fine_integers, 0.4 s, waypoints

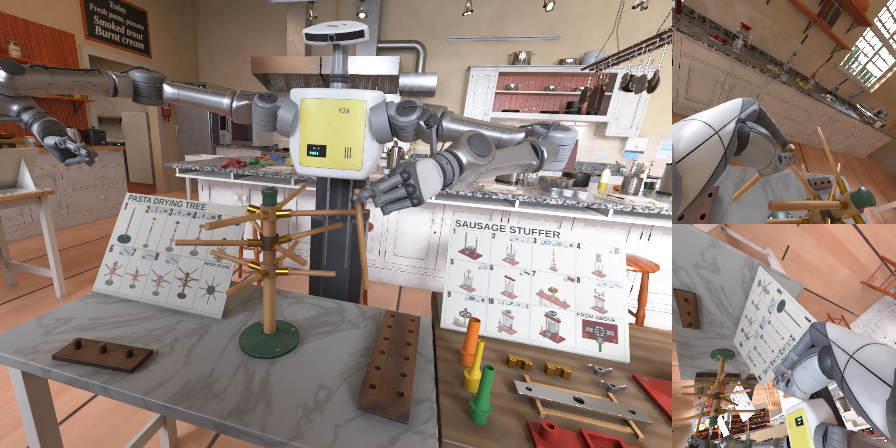R 487 -550 380, 6 99 -14, -50 -9 -86, 0, tips 17 40 134, 20 53 135, 7 47 74, -11 45 66. L 616 176 371, 5 -90 -43, -100 -8 4, 0, tips 17 -39 134, 17 -61 135, 7 -48 68, -11 -46 60. Base. Camera 1145 251 471, -94 -20 -27, -23 97 6
48730,-54998,38028,-16478,4937,3383,0,1690,4025,13364,1985,5307,13499,705,4710,7377,-1072,4457,6577,61562,17607,37139,16019,-14486,9768,0,1668,-3906,13388,1725,-6092,13543,732,-4834,6819,-1067,-4640,5992,0,0,0

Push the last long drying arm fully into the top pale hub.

48763,-55096,37976,-16478,4938,3383,0,1787,4417,13271,1964,5597,13494,702,4709,7419,-1073,4459,6569,59920,1489,40532,18798,-17412,6871,58,1835,-5558,12777,2021,-4326,12853,729,-4829,6800,-1063,-4559,6058,-1,5,2
